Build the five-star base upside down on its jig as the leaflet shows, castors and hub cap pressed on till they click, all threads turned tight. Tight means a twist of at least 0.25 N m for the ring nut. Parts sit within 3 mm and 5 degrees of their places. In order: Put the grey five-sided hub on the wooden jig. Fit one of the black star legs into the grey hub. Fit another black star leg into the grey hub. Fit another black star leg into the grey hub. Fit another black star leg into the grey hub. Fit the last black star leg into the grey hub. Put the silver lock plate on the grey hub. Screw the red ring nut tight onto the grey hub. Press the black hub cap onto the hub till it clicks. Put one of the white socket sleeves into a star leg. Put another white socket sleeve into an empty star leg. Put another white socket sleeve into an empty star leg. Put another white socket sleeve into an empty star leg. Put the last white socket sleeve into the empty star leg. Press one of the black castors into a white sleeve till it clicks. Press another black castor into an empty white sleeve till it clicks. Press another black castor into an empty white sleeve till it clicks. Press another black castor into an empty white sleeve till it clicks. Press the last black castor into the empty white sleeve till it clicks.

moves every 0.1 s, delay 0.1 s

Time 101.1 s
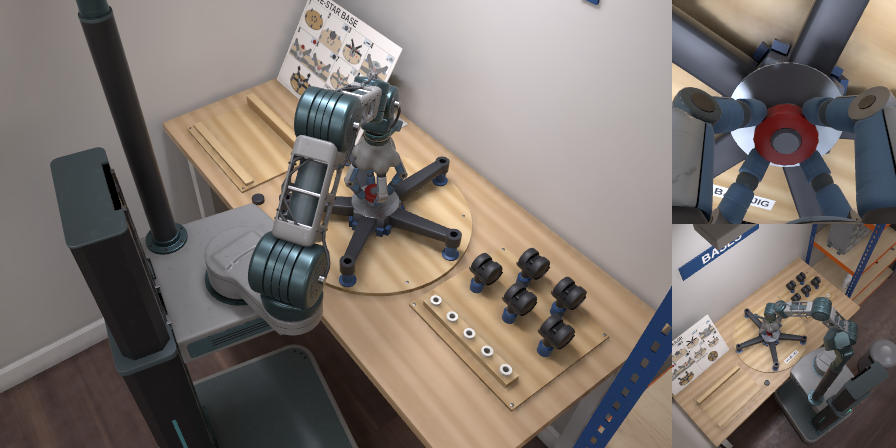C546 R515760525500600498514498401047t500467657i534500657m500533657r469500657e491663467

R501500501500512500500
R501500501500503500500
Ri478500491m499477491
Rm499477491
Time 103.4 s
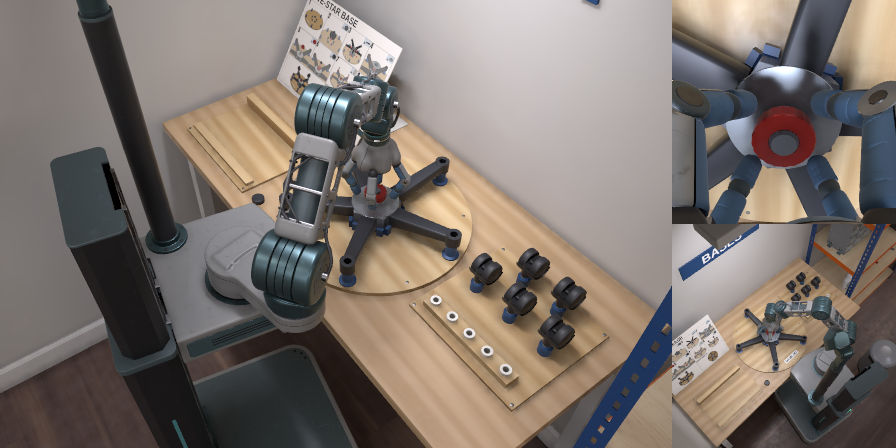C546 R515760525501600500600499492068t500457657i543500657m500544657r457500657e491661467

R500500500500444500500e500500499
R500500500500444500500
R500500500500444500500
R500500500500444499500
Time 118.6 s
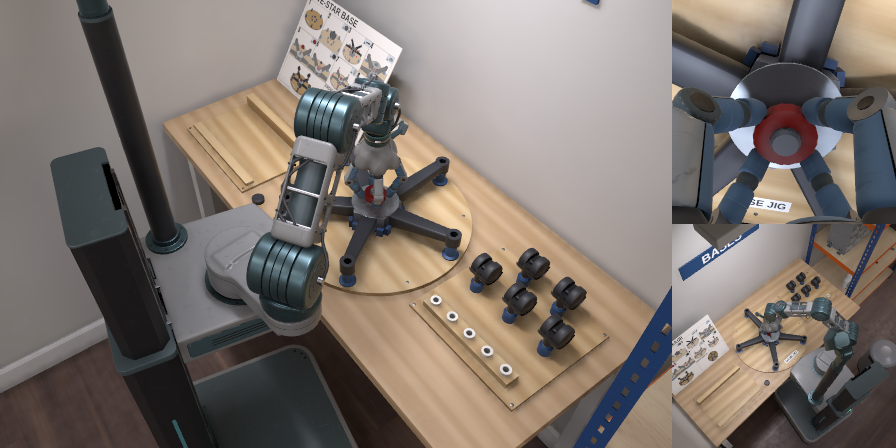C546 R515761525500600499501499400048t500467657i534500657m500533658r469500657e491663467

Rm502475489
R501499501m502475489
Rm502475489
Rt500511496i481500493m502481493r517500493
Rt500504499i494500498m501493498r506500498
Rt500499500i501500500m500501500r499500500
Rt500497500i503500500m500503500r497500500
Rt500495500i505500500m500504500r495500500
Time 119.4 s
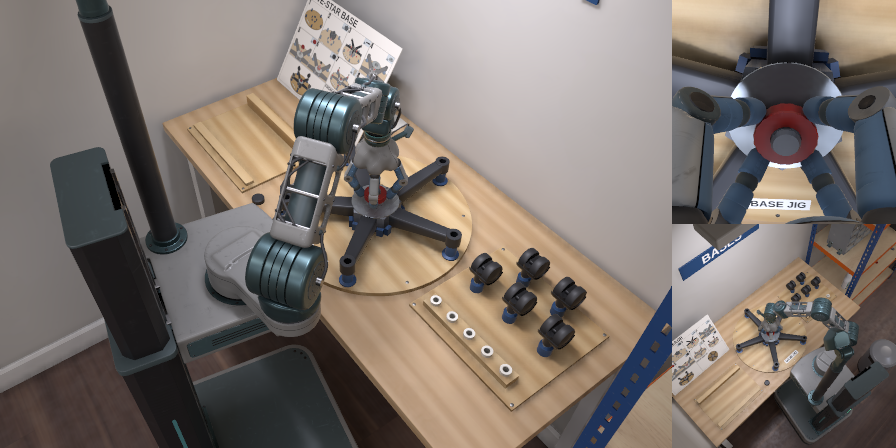C546 R515761525499600498489498401051t500466657i536500658m500536658r468500657e491663467

Rt500490500i509500500m500509499r488500500
Rt500493500i507500500m500508499r490500500
Ri504500500m500505499
R500501500500498500500m500501500r498500500
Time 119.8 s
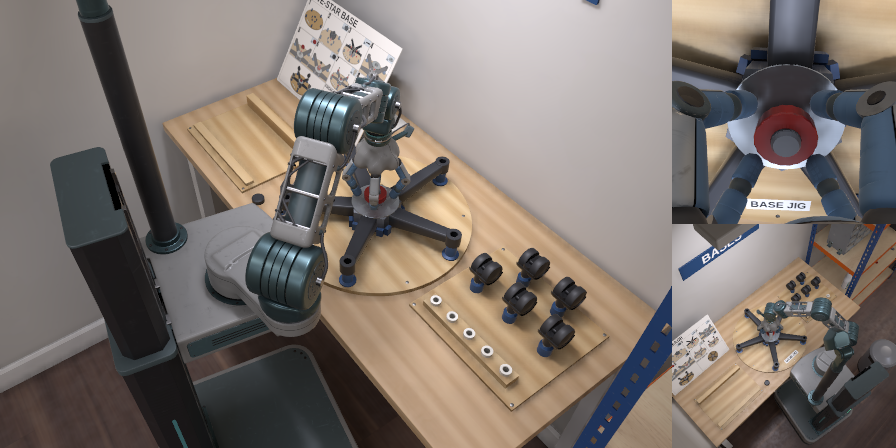C546 R515761526499600499490499401068t500457657i543500658m500544657r457500658e491663467

R500500500500486500500
R500500500500472500500
R500500500500459500500
R500500500500449499500e498499500
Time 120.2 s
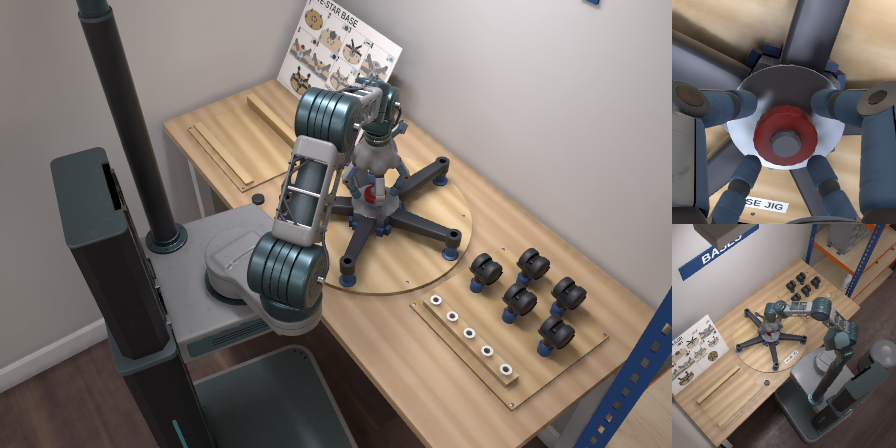C546 R515761525500600499517499401068t500457657i544500658m500544658r456500657e491663467

R500500500500445499500
R500499500500444500500
R500500500500444500500
R500500500500443500500
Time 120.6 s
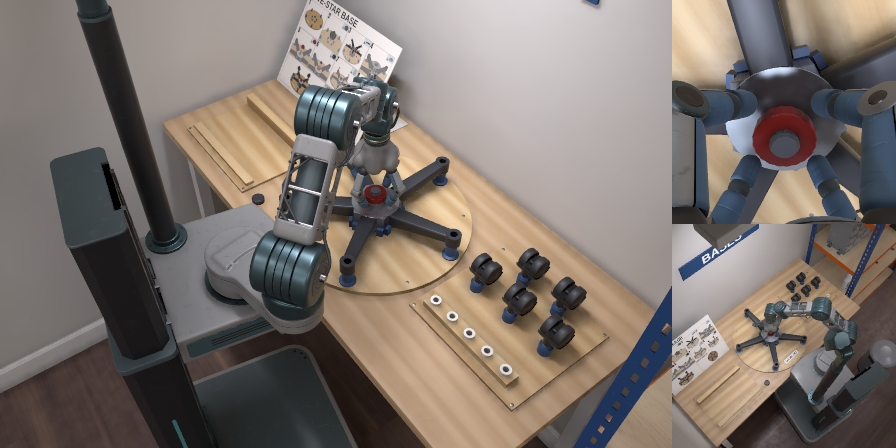C546 R515761526501600499582499443068t500457657i544500658m500544658r456500657e491662467

R500500499500443500500e500500499
R500500500500444500500
R500500500500444500500
R500500500500444500500
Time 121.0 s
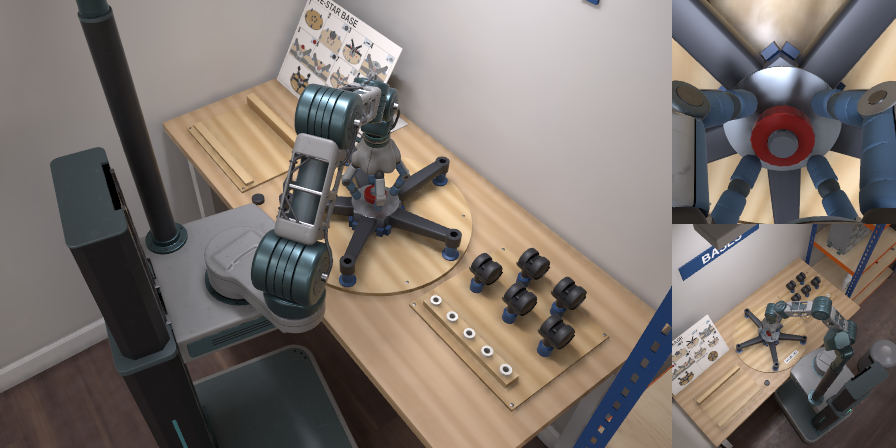C546 R515761525501600500597499522068t500457657i544500658m500544658r456500657e491661467

R500500500500444500500
R500500500500444499500
R500499500500443499500e500500500
R500500500499443500500
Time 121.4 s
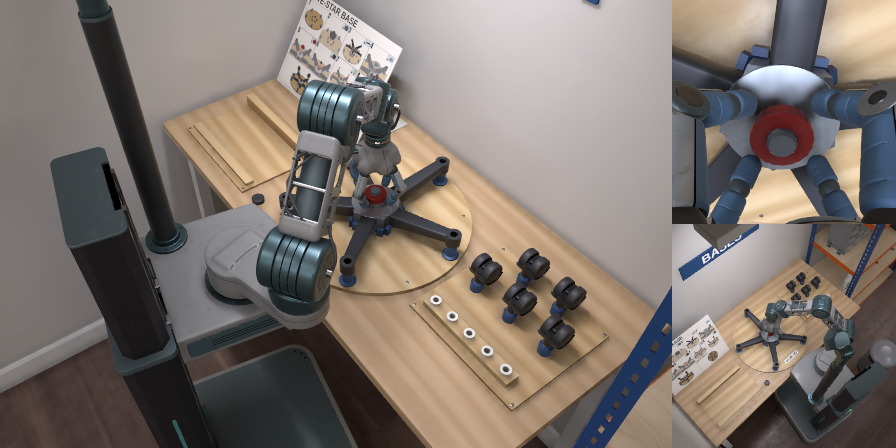C546 R515761526501600501550498587068t500457657i544500658m500544658r456500657e492659467

R500500500500444500500
R500500500500444500500
R500500500500444499500
R500500500500444499500e500500501
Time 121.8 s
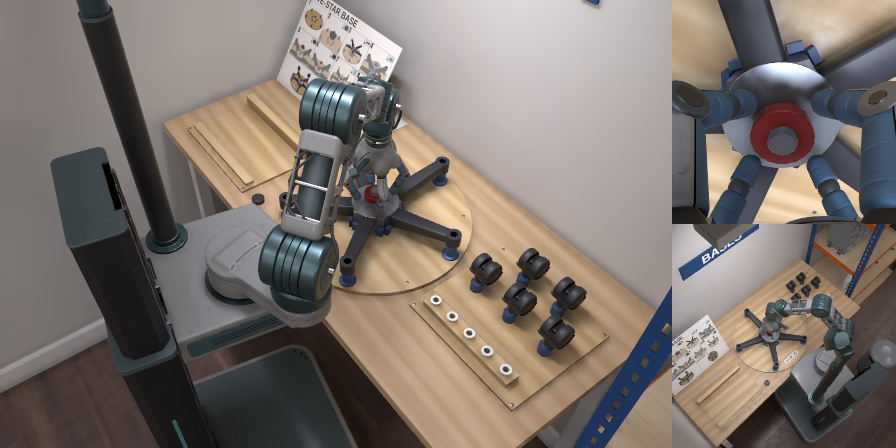C546 R515761525499600501470499595068t500457657i544500658m500544658r456500657e493659467

R500500500500444500500
R500499500500444500500
R500500500500444499500
R500500500500444499500
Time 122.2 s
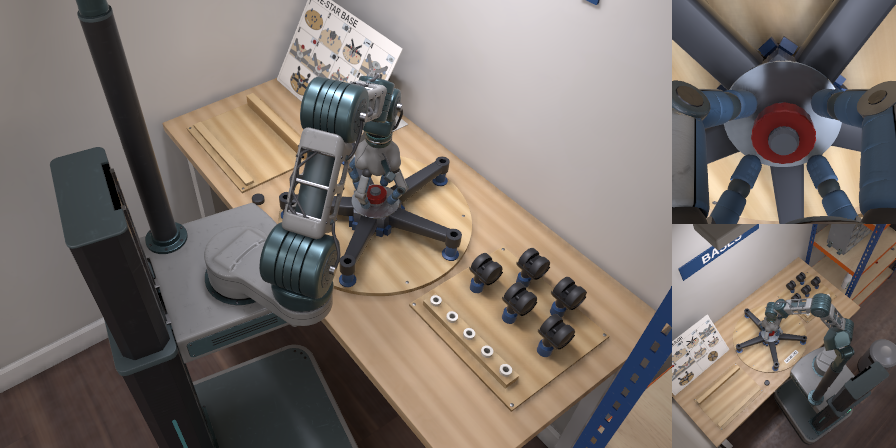C546 R515761525499600501410498543068t500457657i544500658m500544658r456500657e494658467

R499500500500443500500e500502501
R500500500500445500500
R500500500500454499500
R500499500500466499500
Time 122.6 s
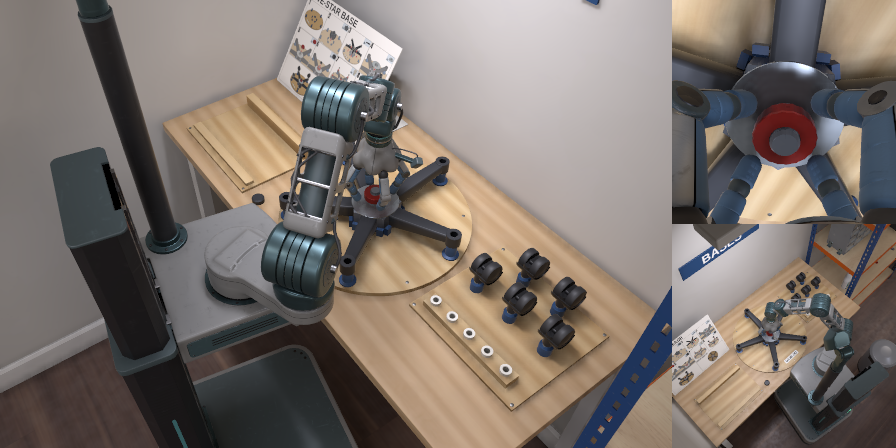C546 R515761525499600500406499465068t500457657i544500658m500544658r456500657e494658468

R500500500500481500500
R500500500500493500500
hold
hold
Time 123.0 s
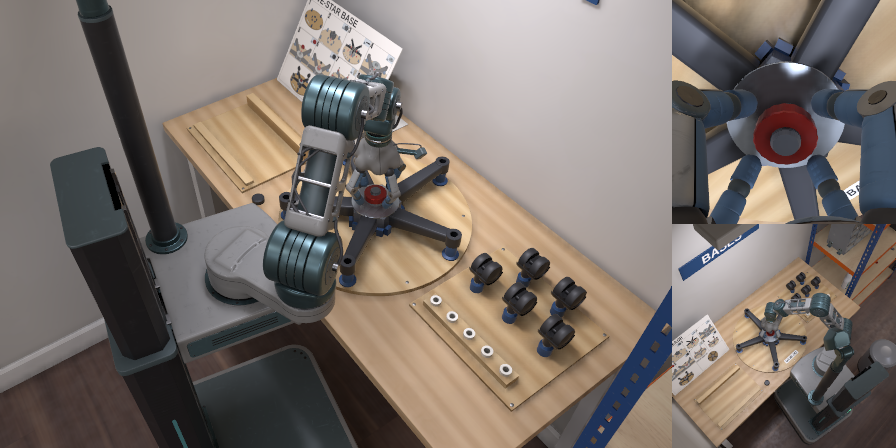C546 R515761525499600500417499444068t500457657i544500658m500544658r456500657e494658468

Rt500504500i494500500m500495500r505500500
hold
Rt500504500i494500500m500495500r505500500
Rt500504500i494500500m500495500r505500500
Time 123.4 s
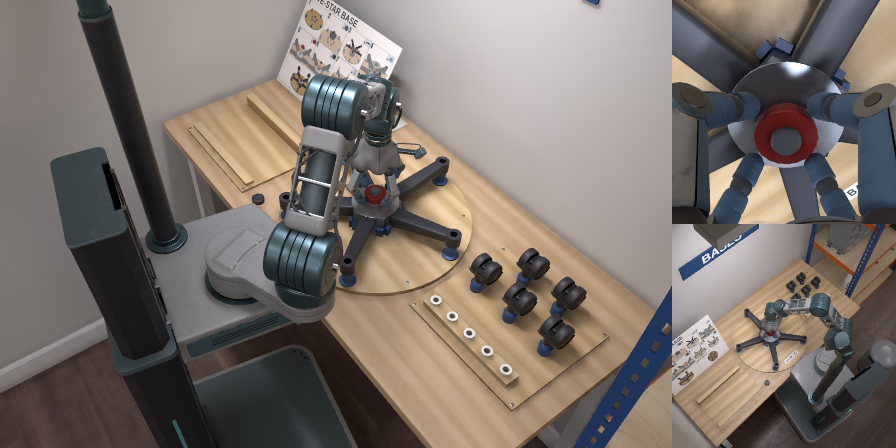C546 R515761526499600500417499444061t500460657i539500658m500540658r460500657e494658468

Rt500504500i494500500m500495500r505500500
Rt500504500i498500500m500495500r505500500
R500500500t500504500i500500499m500495500r505500500
Rt500504500m500495500r505500500
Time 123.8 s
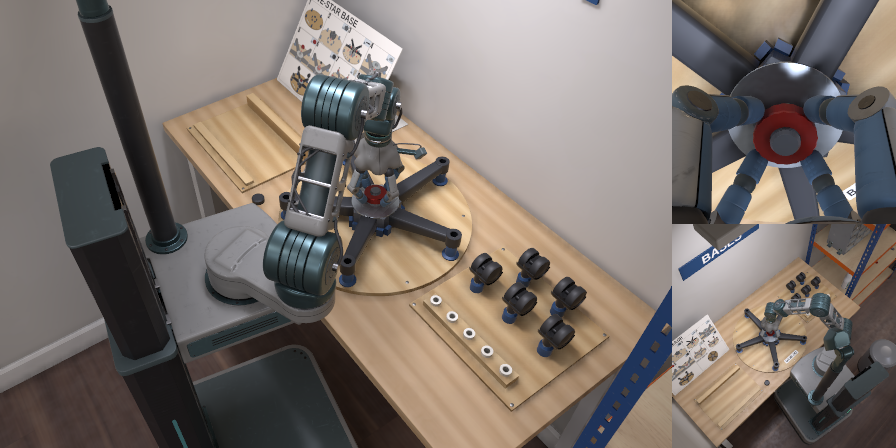C546 R515761525499600499417499444051t500465657i536500658m500535658r466500658e494658468

Rt500501501m500500499r500500499
Rt500504499i489500497m500491497r508500497
Rt500510496i480500494m500482493r517500493
Rt500514493i475500490m500475489r524500490
R500500500500502500500i476500491m500476490
R500500500500514500500t500513495
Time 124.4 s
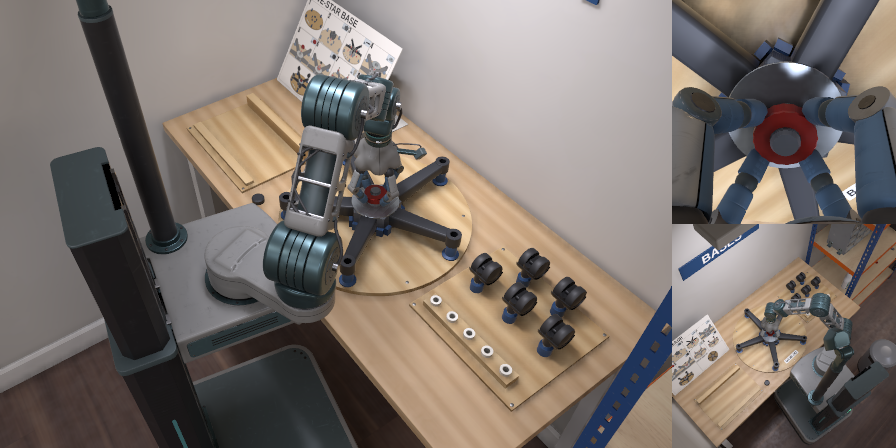C546 R515761525499600499417499444046t500468656i534500657m500533657r468500657e494658468

R500500500500528500500
R500500500500542500500m500477490
R500500500500552500500e498503497
R500500500500556500500
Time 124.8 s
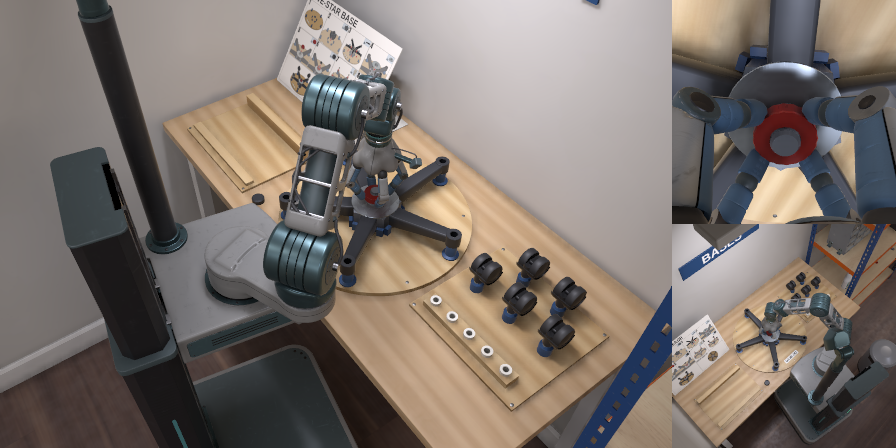C546 R515761525499600500401499487046t500468656i534500657m500532657r468500657e494658468

R499499500501557500500
R499500500500557500500
R499500500500556500500
R499500501500556500500e497502498
